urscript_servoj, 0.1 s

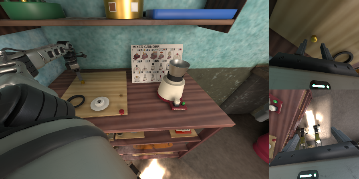R joints 119 41 -94 109 -64 97 -111, 377 -145 257, 0 0 -100, 0 -100 0, 110. L joints 114 95 -117 54 -90 86 -52, 250 721 67, 0 0 -100, -20 -98 0, 46. Torso joints 374. Head 42 42. Camera 103 56 434, 56 50 -66, 66 -75 0
servoj([2.0833, 0.7241, -1.6464, 1.9102, -1.1196, 1.6908, -1.9407]) # right
rq_move(0) # right
servoj([1.9824, 1.6636, -2.0377, 0.9486, -1.5673, 1.5076, -0.9109]) # left
rq_move(147) # left
set_torso([0.374])
set_head([0.7247, 0.7251])

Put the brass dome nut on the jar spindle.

servoj([1.9677, 1.6554, -2.0576, 0.9415, -1.5435, 1.4823, -0.9115]) # left
set_head([0.7224, 0.7253])
